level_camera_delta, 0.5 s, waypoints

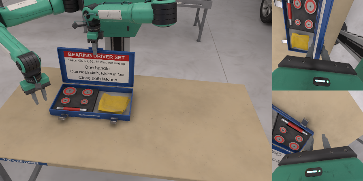R -421 719 765, 0 100 0, -73 0 -68, 30. L -196 618 1048, 0 100 -3, 6 3 100, 25. Base. Camera 876, 2 65 76, 100 -3 0

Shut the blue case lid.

R500500500 L494512403522500498518 B500499500
